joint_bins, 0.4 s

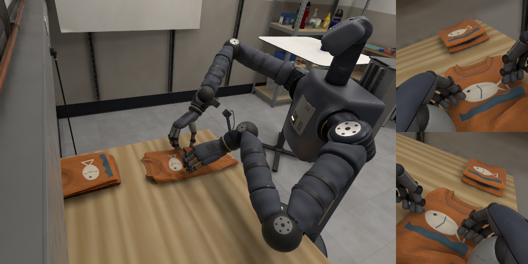R joints 105 30 -119 105 63 -23 74, 540 19 51, -9 38 -92, 87 47 11, 45, tips 15 17 125, 21 77 125, 4 77 125, -12 78 122, -28 80 109. L joints 55 41 -65 132 23 -97 104, 494 108 50, 25 -30 -92, -90 -42 -11, 57, tips 15 -11 124, 21 -83 125, 4 -83 125, -13 -84 122, -27 -86 110. Torso joints 550. Base. Camera 545 794 637, -5 -83 -55, -99 0 11

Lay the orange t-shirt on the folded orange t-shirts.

120 141 139 144 100 119 144 89 128 128 128 128 127 128 128 128 128 128 128 128 128 127 128 127 127 126 133 123 124 130 149 128 128 128 129 128 128 128 128 128 128 128 128 128 128 128 128 128 128 128
